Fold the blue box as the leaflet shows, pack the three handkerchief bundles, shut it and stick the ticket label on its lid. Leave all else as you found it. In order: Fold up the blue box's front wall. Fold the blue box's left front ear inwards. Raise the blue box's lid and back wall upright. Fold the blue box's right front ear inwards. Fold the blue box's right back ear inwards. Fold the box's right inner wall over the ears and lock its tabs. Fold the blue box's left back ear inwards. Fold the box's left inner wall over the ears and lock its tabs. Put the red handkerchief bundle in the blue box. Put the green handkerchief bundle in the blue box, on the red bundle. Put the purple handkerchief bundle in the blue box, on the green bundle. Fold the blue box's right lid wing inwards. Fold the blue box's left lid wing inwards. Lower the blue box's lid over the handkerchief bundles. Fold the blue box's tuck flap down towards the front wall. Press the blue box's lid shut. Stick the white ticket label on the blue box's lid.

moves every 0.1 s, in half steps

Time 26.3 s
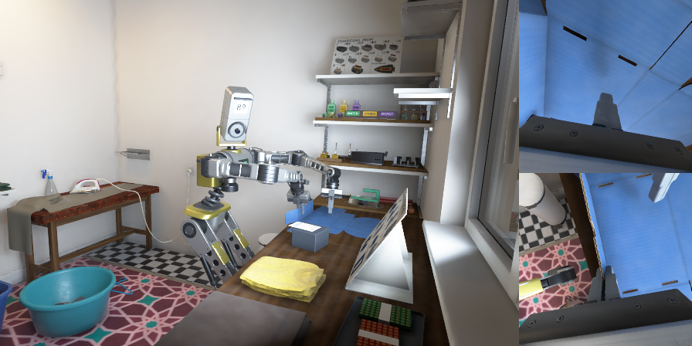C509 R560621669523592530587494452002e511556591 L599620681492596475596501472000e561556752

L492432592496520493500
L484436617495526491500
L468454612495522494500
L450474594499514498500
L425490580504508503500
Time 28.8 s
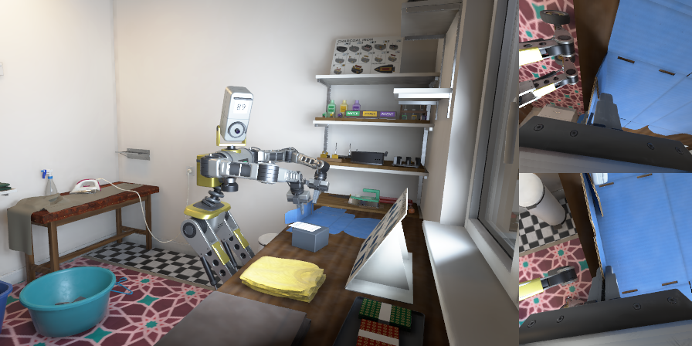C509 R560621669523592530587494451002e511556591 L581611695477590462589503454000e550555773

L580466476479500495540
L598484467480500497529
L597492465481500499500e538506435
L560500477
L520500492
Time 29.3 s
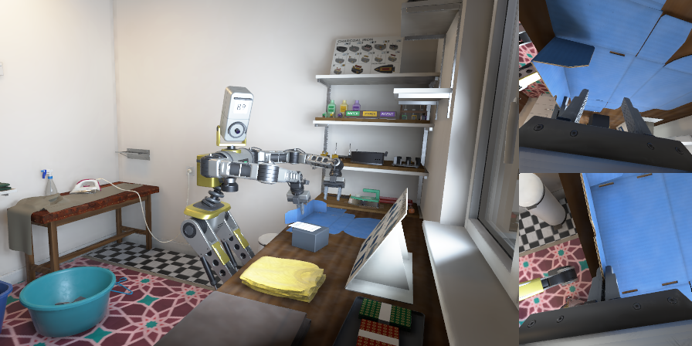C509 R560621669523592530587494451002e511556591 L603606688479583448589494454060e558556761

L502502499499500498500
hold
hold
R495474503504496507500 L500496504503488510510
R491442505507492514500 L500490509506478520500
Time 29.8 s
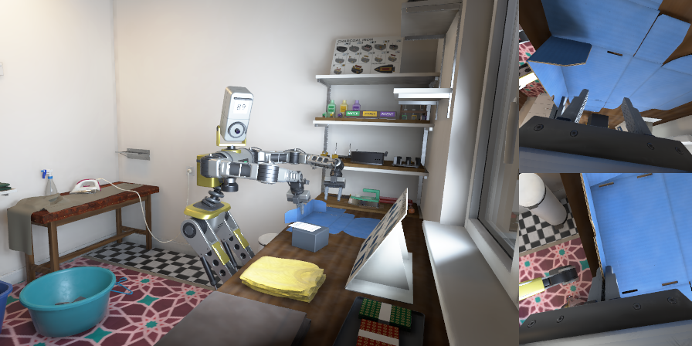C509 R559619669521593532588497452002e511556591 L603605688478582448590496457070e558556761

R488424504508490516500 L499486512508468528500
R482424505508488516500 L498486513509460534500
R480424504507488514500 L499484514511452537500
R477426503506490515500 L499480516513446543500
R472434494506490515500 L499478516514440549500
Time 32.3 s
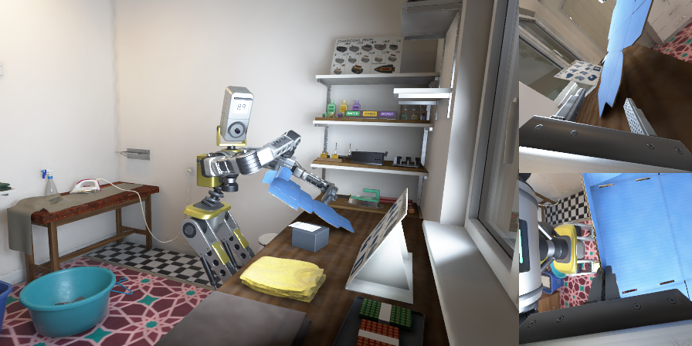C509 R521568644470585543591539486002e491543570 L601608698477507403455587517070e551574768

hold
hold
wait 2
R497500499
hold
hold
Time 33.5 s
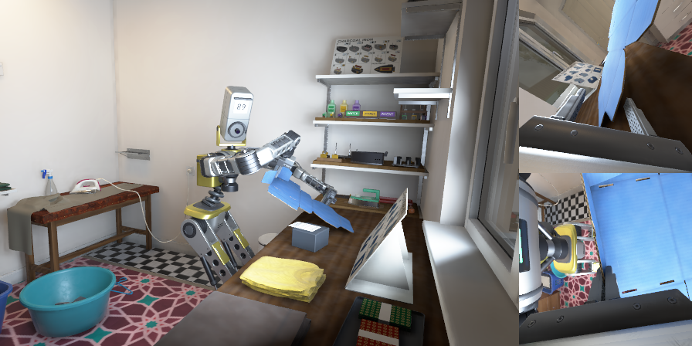C509 R521568644470585543591539486002e491543570 L598610686477505403456589515070e552574767

L489500422
L490498429
L493496452499500498500
L496496480497498495500
L501496493493496490500
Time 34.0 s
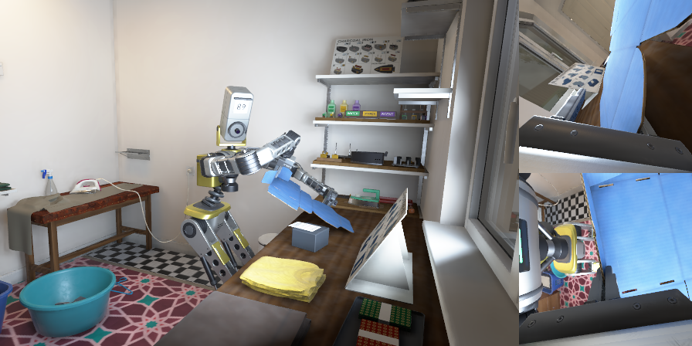C509 R521568644470585543591539486002e491543570 L596609673478504402459590513070e554576762

L501494497488496486460
L502494499485496485460
L501494502488496486460
L500496500494496492470
R500500500 L500498500496498497500
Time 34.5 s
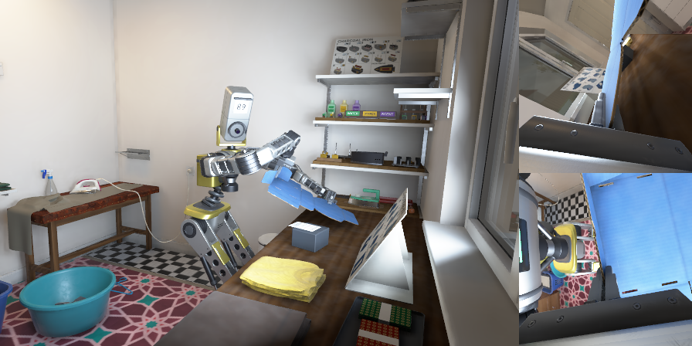C509 R521568644470585543591539486002e491543570 L596608672482497402468595503003e552578763

hold
hold
hold
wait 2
R501502502501502497500 L509484500498500488500
R502506504502502495500 L517466498496500475500
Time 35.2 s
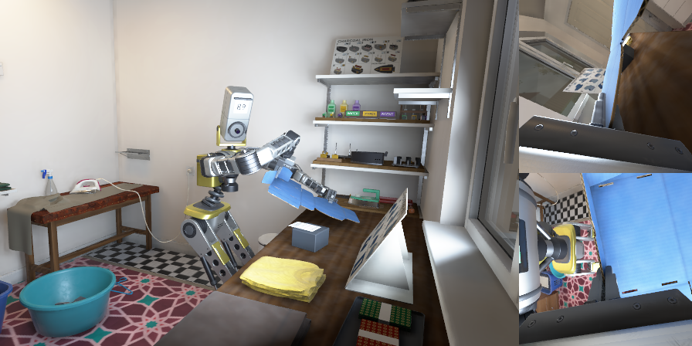C509 R521568644471586543591538485002e491543570 L597605672481497402474597502003e553578763

R503510505502502495500 L519452497495500464500
R505512506501502493500 L519444497491502457500
R510516511500504491500 L516434501489502449500e509474500
R512520514500506491500 L510424502490504442500
R515522519501508488500 L505418502489506436500
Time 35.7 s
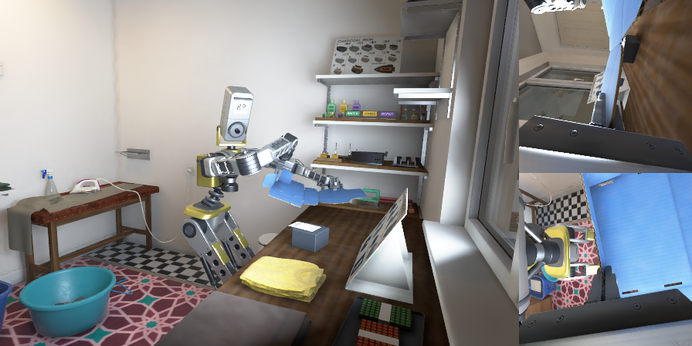C509 R522573646477588542593532483002e491544569 L603588673479500402521598495003e554571763

R519524524500510487500 L499420503486508435500
R524528528499512485500 L489422508485510433500
R525530534500512482500 L479426516485512433500
R527532542500514482500 L473436521484512436500
R529532546498516483500 L471448527482514440500
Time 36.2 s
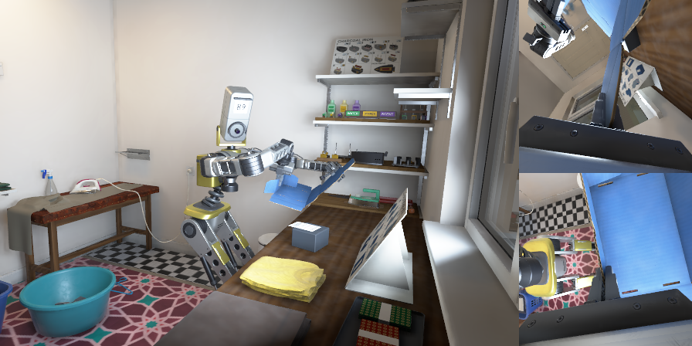C509 R527581656492591542594520474002e494545572 L600568678471503404574564480003e554565767

R531532554498516483500 L474470532483516446500
R533532559499516485500 L478488536484518452500e495496507
R534532566497518486500 L482498543482518457500e499500503
R535532567495518487500 L485500549482518462500e497502504
R532536556496514488500 L485502544485514467500
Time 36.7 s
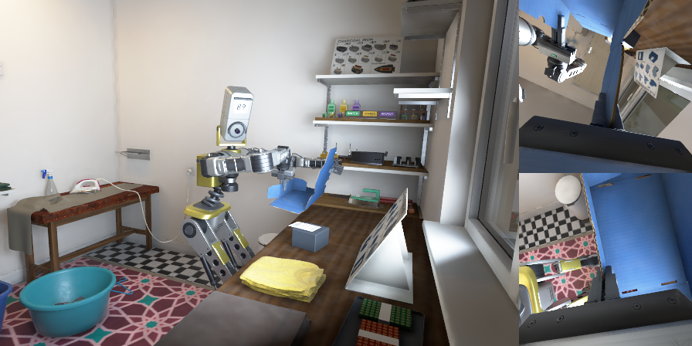C509 R535591672509592537591508459002e504543583 L596565690459504409589523461003e553565769

R527542538497510490500 L483506536487512475500
R523552522497508490500 L480524526490508481500
R522564511497504490500e514516518 L477548521492506484500
R518568504496504493500 L475564517493504488500
R516566501496504493500 L473572514494504492500
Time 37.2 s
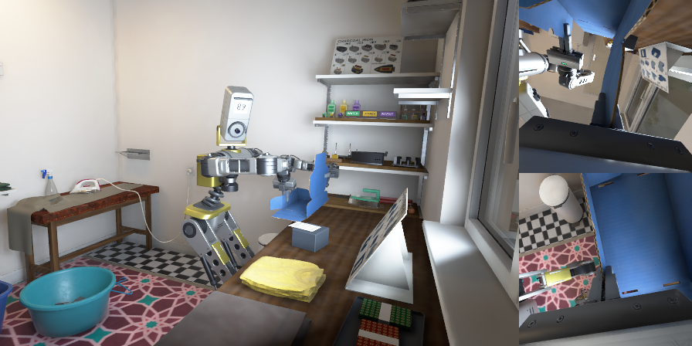C509 R540608677516592534589501455002e509548589 L591576696456504410590501456003e549568773

R515560499496502493500 L473570512495504496500
R512550498496502493500 L472560510499504498500
R511542499496504493500 L471552509501504502500
R510536497 L472546508500504504500
R510522497497502495500 L481532503
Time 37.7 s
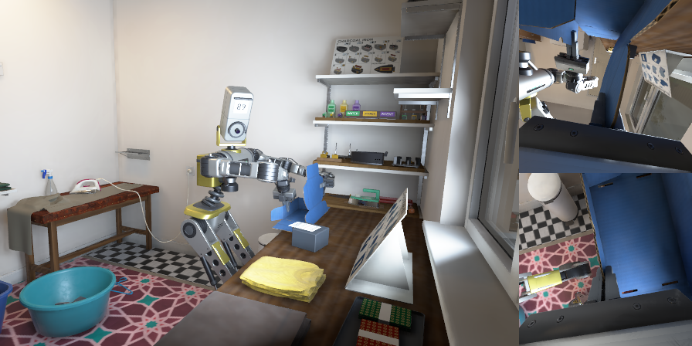C509 R541621677519592533589497455002e511555591 L586589700456503410589494455004e546572776

R508510498 L490516498
R508504498 L504510491505502509500
L518504484506502511500
L526502480506502511500
L524504481
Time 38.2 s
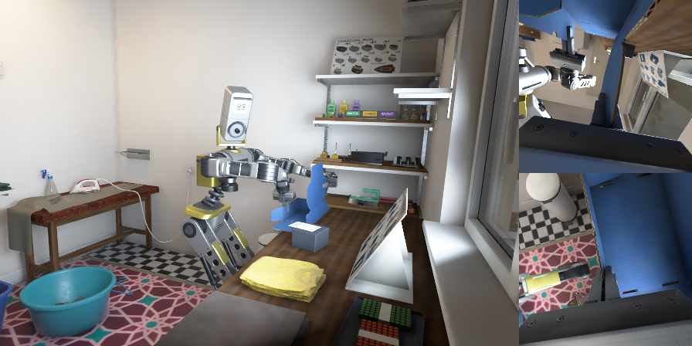C509 R541621677520592533589496455002e511555591 L591588697455503411589498455003e549573772

L524508481
L524514481503502505500
R507504496 L520518483
L515520485
L506520490
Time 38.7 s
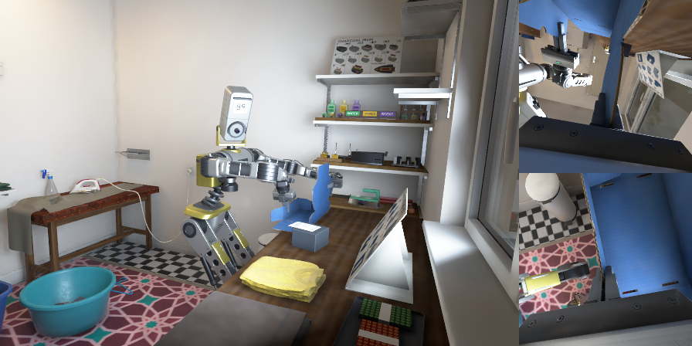C509 R541621677521592532589496455002e511555591 L597588694455503411589499455003e554574763

hold
L497520495
hold
R507504496497500499523
R505504497 L497518495
R504502498
R494488497 L495516496
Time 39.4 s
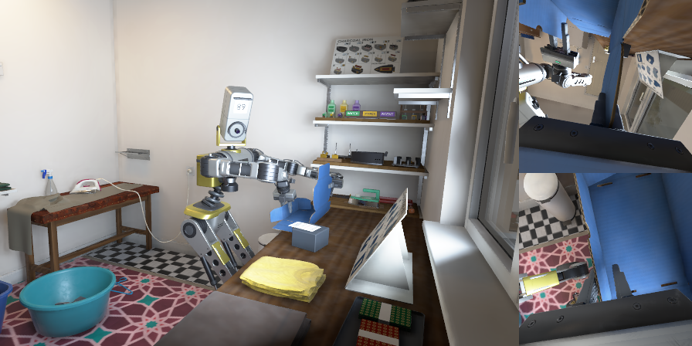C509 R542621677521593532589495455025e511555592 L597588694455503411589499455003e554574763

R486470491
R480444474498500501500
R471428459495500503500
R454448452488498499500
R436484455484498495500e475460475
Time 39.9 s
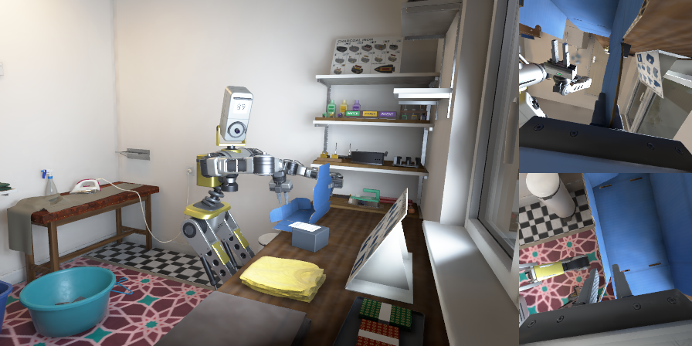C509 R534607669521594527589493456025e506546584 L597588694455503411589499455003e554574763

R423514470480500492500e493468499
R422536485482502491474
R447564494488502495500
R478578493
R508552476504500503500
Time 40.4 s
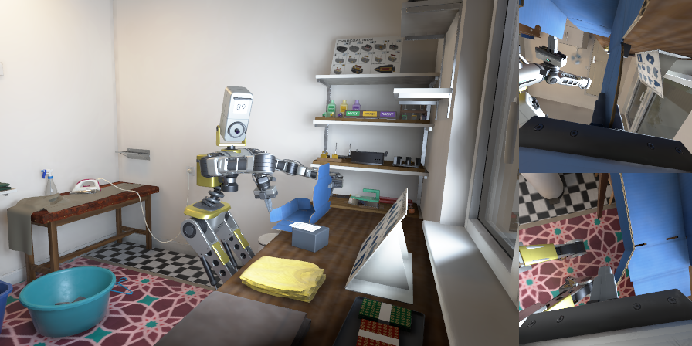C509 R519620664527595515588482456000e507547586 L597588694455503411589499455003e554574763

R530516455509498504512
R546498446509498504500e448492435
R558498451508500503531e458492459
R554496483 Le500500500
R547494516502500499525
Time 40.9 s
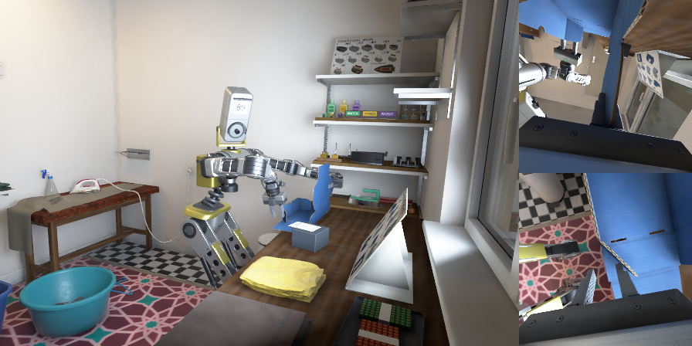C509 R530621653524594522589488456037e498548575 L597588694455503411589499455003e554574763

R547494543
R544498554499500498500
R540498558500500500500
R533500555502500504500
R521502545504500507500
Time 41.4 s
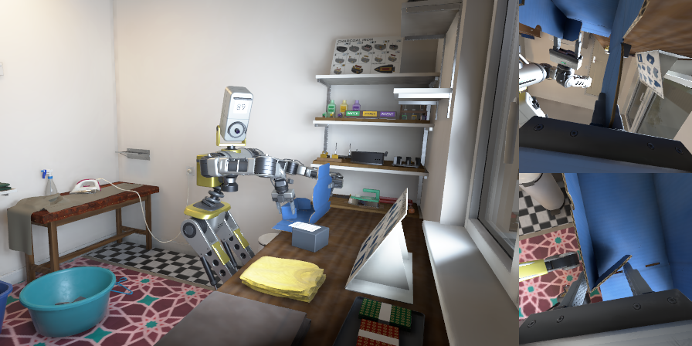C509 R541620667524595522589488456062e509549588 L597588694455503411589499455003e554574763

R511502537505500509477
R504502529504500507500
R500502522505500504500
R498502513
hold
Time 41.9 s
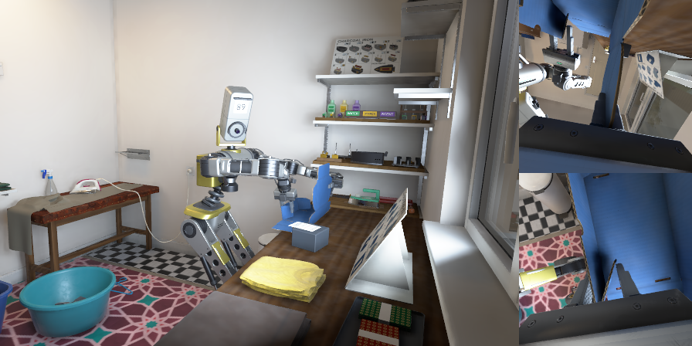C509 R542621675519595526589495455039e512551593 L597588694455503411589499455003e554574763

hold
R502500499498498501483
hold
R502502499500500500497
hold
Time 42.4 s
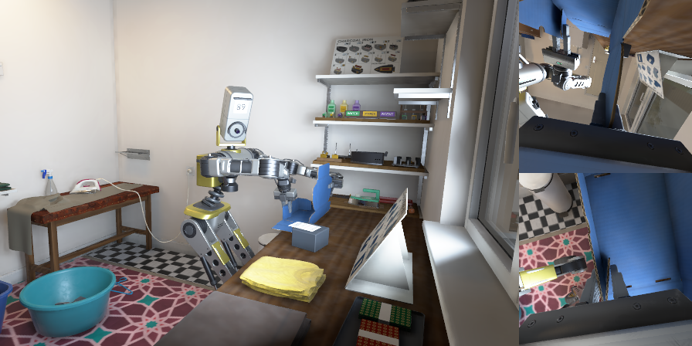C509 R542621675518595525590495456019e512551594 L597588694455503411589499455003e554574763

hold
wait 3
R504502498500500500503
hold
hold
R503502501500500500497
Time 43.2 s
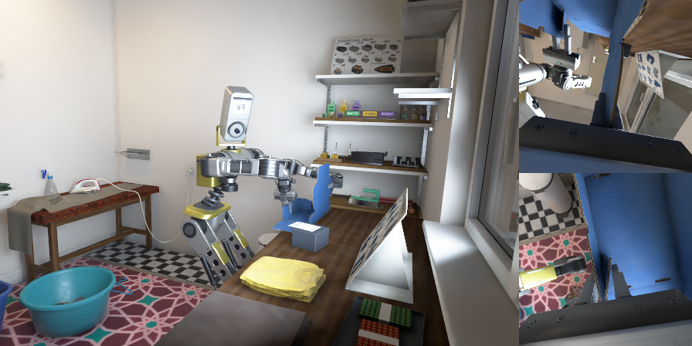C509 R542621674518595526590495456023e512551593 L597588694455503411589499455003e554574763

hold
hold
hold
hold
R504498498500500500506
R505492497
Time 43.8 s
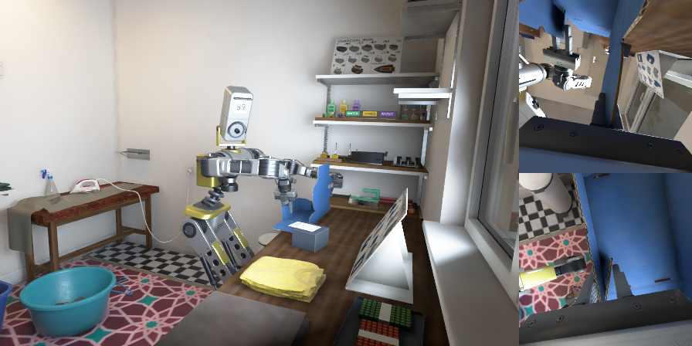C509 R543620674518595526590495456026e512551593 L597588694455503411589499455003e554574763

R502474495
R498454488
R498440467500500496500e476460467
R504436444499500489500e461458448
R524450413498498479500e442470429
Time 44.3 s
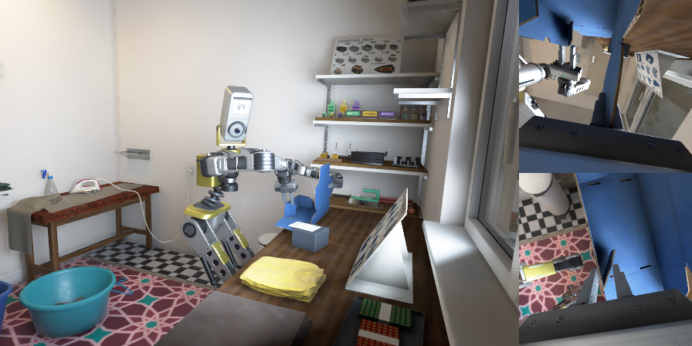C509 R543606665524594525589489456026e507544586 L597588693456503410590499455003e554573763

R544468386500498470500
R548486373505494466500
R545502370511490465474
R550514384512488467500
R558518404510488468500e430536458
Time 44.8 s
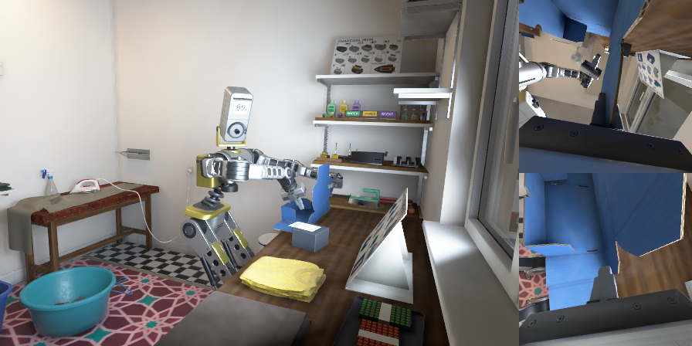C509 R556605632550579536585464461000e481550562 L597588693455503411589500455003e554574763

R579522427504486469500 L498514501
R595528448499486471500
R580538476496490480500
R555544498495494487500
R533546519
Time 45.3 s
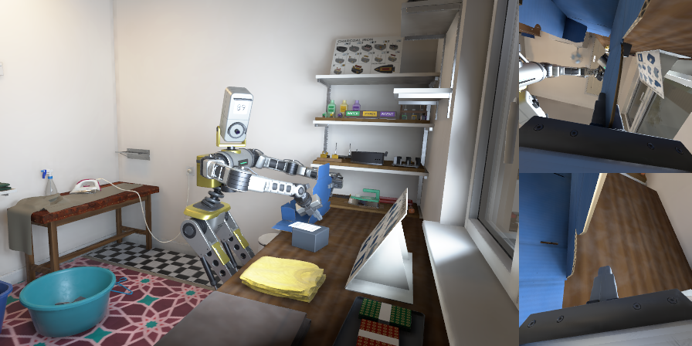C509 R576614623561568540579448470000e483559563 L597588693455503411589500455003e554574763

R510546536497500499500
R461528538489502506500
R420508537481504510500
R420496549465500507500
R439498564453490505500e552474534
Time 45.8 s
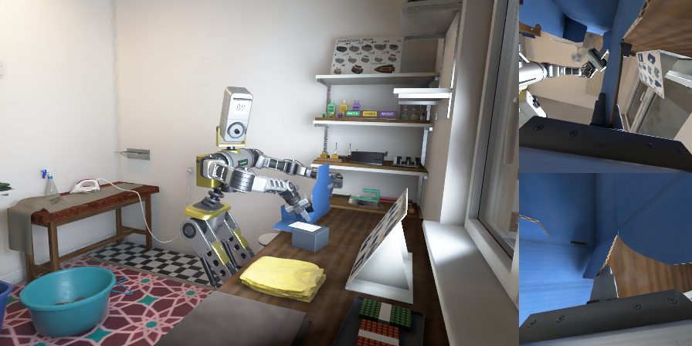C509 R562618635557578525582446481000e486560565 L597588693454503411589500454003e554574763

R463498571445474506500e582454561 Le499502498
R483500570443462512500e590444581
R502502564441454513500
R517502559441450513500
R528500553442450510500
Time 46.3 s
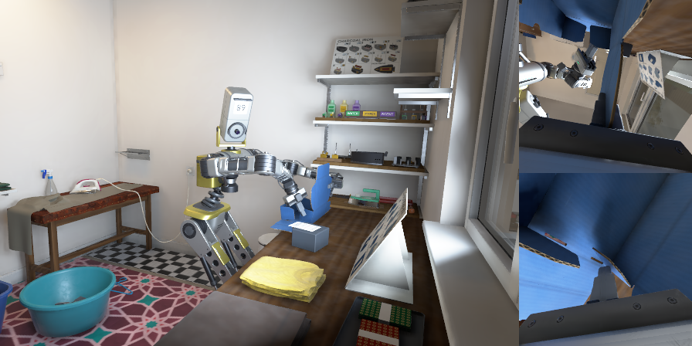C509 R561618652545589499581460542000e508547587 L597588693454503411589500454003e554575763

R537502548446450508500
R551502537447450507500
R560500523451454505500
R549488511465464502500
R526474502482474500500
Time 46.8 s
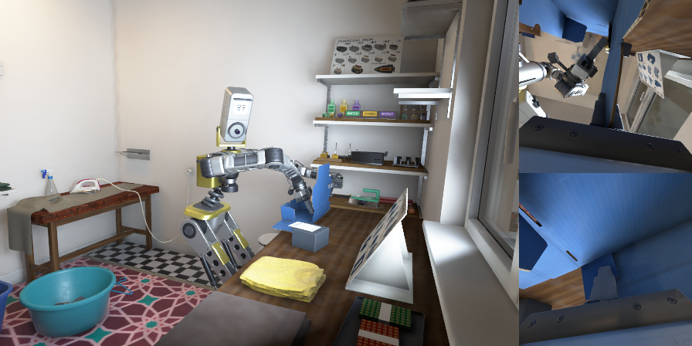C509 R573617659545587479557491582000e517542612 L597588693454502411589500454003e554575763

R488454507496482500500
R448444514505486502500
R422452494515484503500
R409466464522480504500
R406482441531484508500
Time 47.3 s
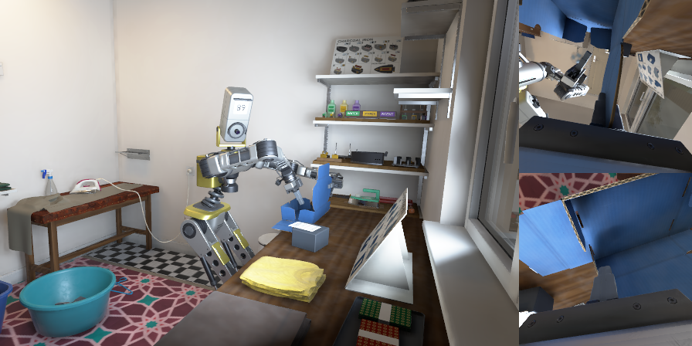C509 R555604655545589497542481589000e509533596 L597588693454503411589500454003e554575763

R405494428539492514500
R410506419547510521500e384536357
R418512417554526526500e367546376
R426518419552536527500
R430524424547540525500
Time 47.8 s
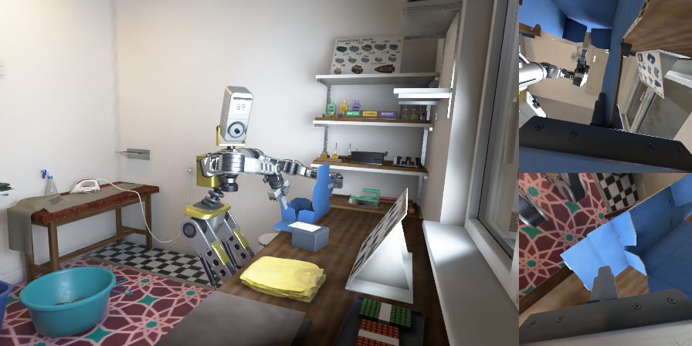C509 R535606636533590529559456568000e477543561 L597588693454503411589500454003e554574763

R434538431537536514500
R437552436525530505500
R445558447517522502500
R456556460514518501500
R474534477
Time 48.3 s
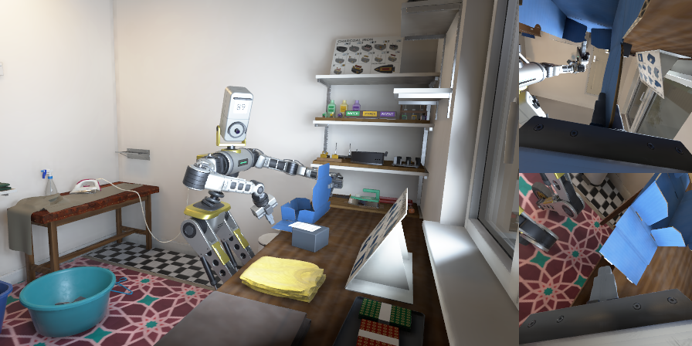C509 R518620619537582543577447536000e443556553 L597588693454503411589500454003e554574763

R492512493
hold
R502500499500502500500
hold
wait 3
R503500501
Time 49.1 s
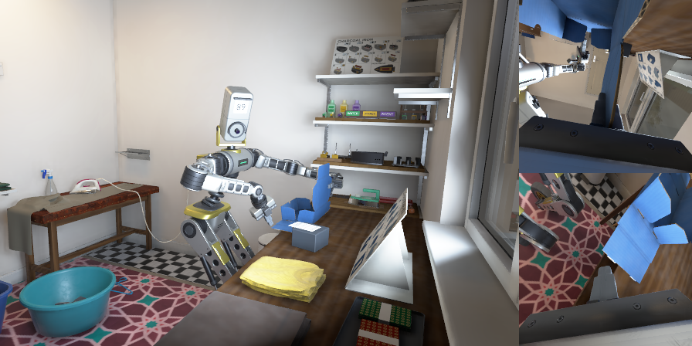C509 R517620619538582542577447535000e441556553 L597588693454503411589500454003e554574763

hold
hold
hold
R498526510502500499500 L493514504
R499554519504502498500 L488514507
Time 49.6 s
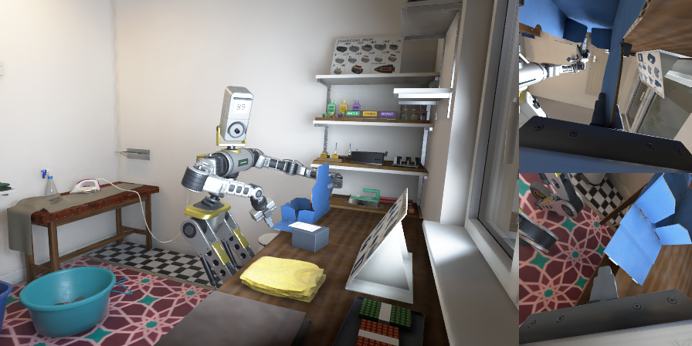C509 R517624620538582543577446535000e442557553 L596588694455503411589499455003e554574763

R506562524504502500500e541518501 L489514506
R515554528504500500500e553516502 L493516504
R521530536504500498500 L495516503
R523502540504498498500
R521464527506496495500
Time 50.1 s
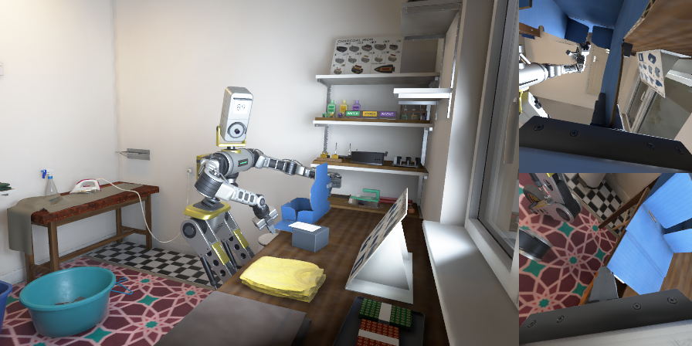C509 R521632629538580546576444533000e455562554 L595588695455503411589499455003e553574766

R524430517508492489500
R534418514505490488500
R539424514500490491500
R542428516493488490500e537462506
R548432522484484490500
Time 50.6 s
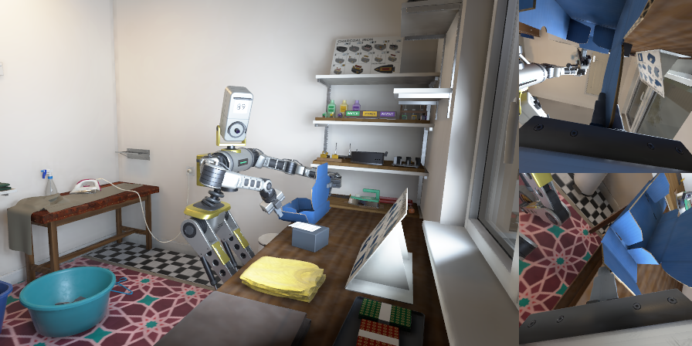C509 R530612633541577549566438542000e458554554 L595588695455503411589499455003e552574766

R554440526475482491500
R556450529470480491500
R559456535465480494500
R560464541459478495500e600436561
R559472548456476498500
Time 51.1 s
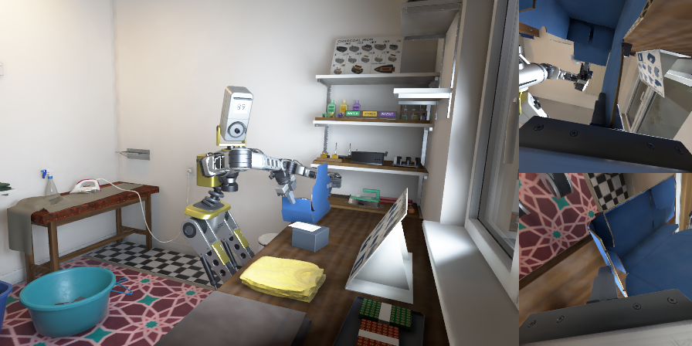C509 R546599643538588530551454573000e483540565 L595588695455503411589499455003e552574766

R554480551458476502500
R549492554473478496500
R541504548487478489526
R523522522496484488500
R507538496500494491540
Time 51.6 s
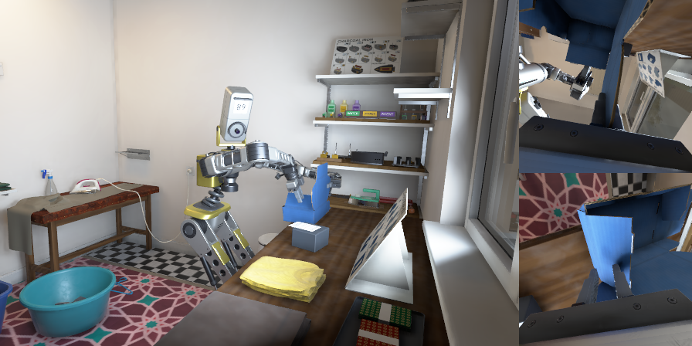C509 R556600653539590520534466588039e500534581 L595588695455503411589499455003e552574766

R502546487503498489540
R504550491505498488540
R507540501503498489519
R511528508501498493500e510512506
R515518519499498494500
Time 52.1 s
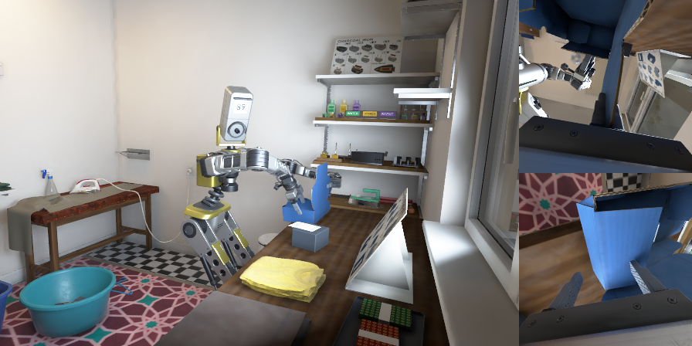C509 R558610653547585524528460587085e500541579 L595588695455503411589499455003e552574766

R519514524495500496485
R516524518486506499500
R514534504473510501479
R510538493465514502500
R507540483461520507496
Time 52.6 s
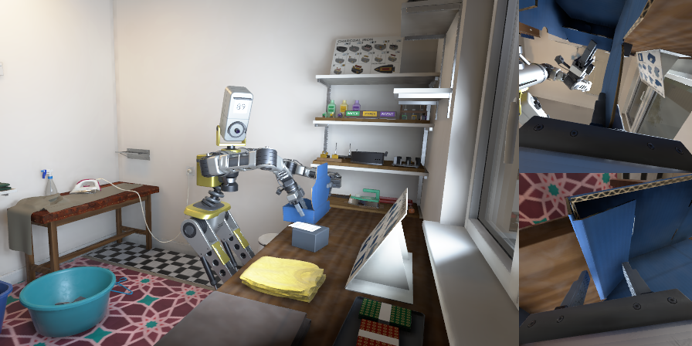C509 R561617655548587502535479591056e509541591 L595588695455503411589499455003e552574766

R505540479452526512500
R502534478447528515491
R501522484462520509500
R500510487482510500491
R501502488495502496500
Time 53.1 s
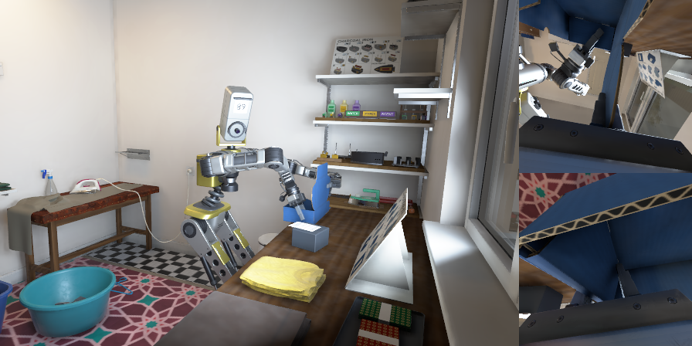C509 R561623651540585466551510586038e517542611 L595588695455503411589499455003e552574766

R501498493503496494487
R501496493511492492500
R499496494514490493490
R500494496507494496490
R501496497502498499500
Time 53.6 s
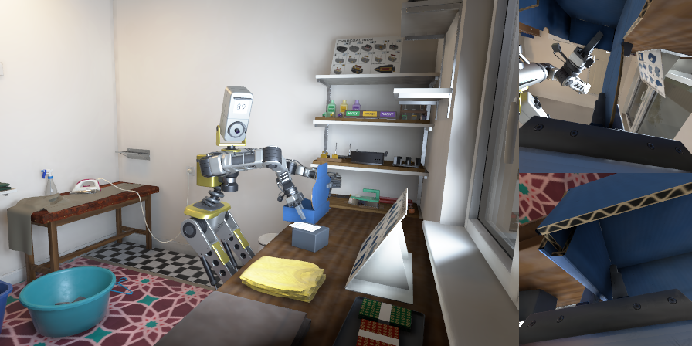C509 R561622650548585476545500589017e515540604 L595588694455502411589499455003e552574766

R502498499500500500497
hold
hold
R502498499498500501492
R502498499498500501492
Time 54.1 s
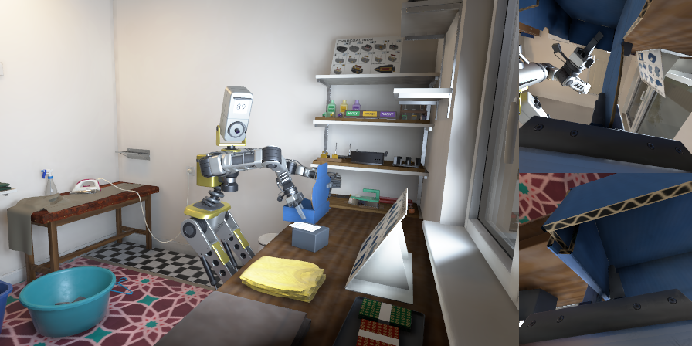C509 R561622650548585476545500589011e515540603 L595588694455502411589499455003e552574766

R503500501500500500494
R504500503500500500495
R504498503500502500495
hold
hold
R504498503502500499508
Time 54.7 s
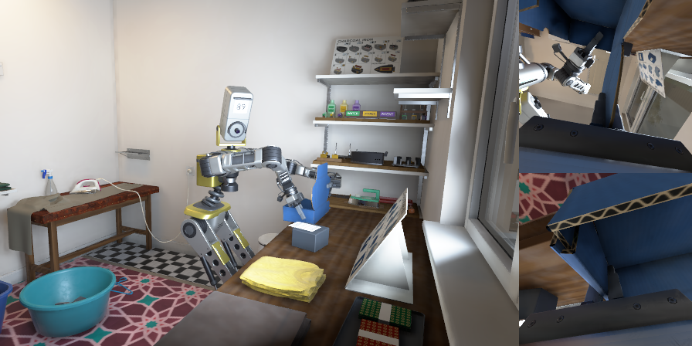C509 R561622650547585476545500589009e515540603 L595588694455502411589499455003e553574765

R505500504
R505502504
R505506504
R504518503
R504528503
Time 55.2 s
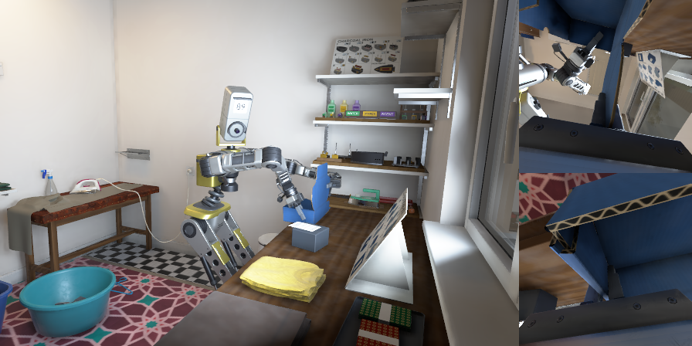C509 R561622650548584476545500589010e515541604 L595588694455503411589498455003e552574766

R502536504501502502508
R502538504
R502530504
hold
hold
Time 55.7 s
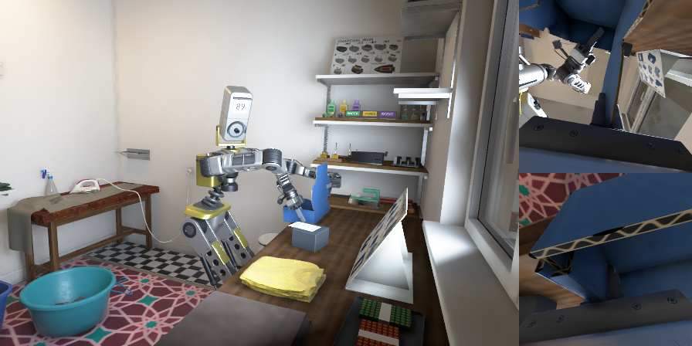C509 R561625650547585476546500589010e515543604 L595588694455503411589498455003e552574766

hold
R502524504499500498500
R502524504499500498490 L500516500504502503533
R502514504 L500512500
R502506504 L500506500
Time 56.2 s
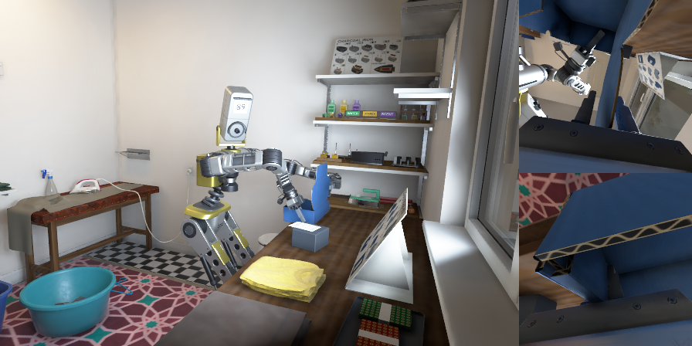C509 R561626650546585476545500589009e515543604 L595589694455504411589500455036e552574766

R504498503 L500492500
R500494496 L500494500504498500500
R489494467499496498500 L499506503514494493500
R481498438500492500500 L500516504525488483500
R477500422500492500500e463476434 L497522504533486476500
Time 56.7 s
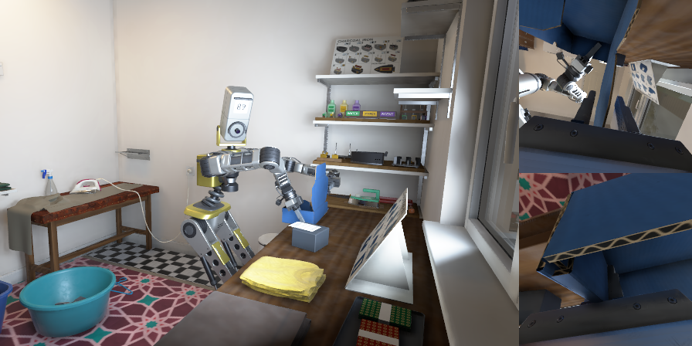C509 R559625640548585478542500591009e512541597 L595591695461520410592498460036e550571770

R476498420500492500500e457480430 L495526503538486473500
R477498422500492500500e451486429 L487528500543484466500
R480502427502492499500e451490437 L481530499547484460500
R484504452 L479534502546488453500
R492504477500498500500 L480538506542490451500
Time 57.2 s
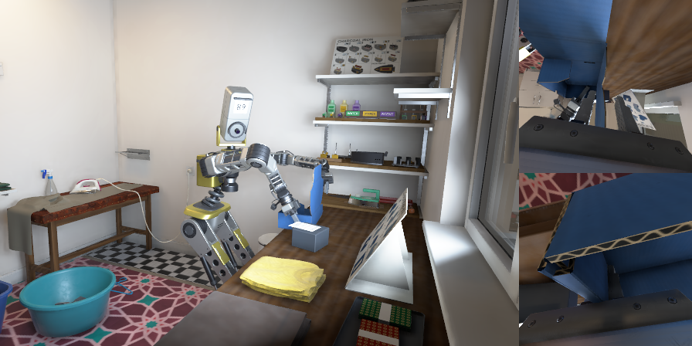C509 R553625623550585481536500593009e500537580 L590599695490565424592477468036e542562782

R498508492 L484544508534490453500
R500510496 L496544505525494457464
L539538484508502464500
L576536464493510474500e540516461
L568542457490510485500
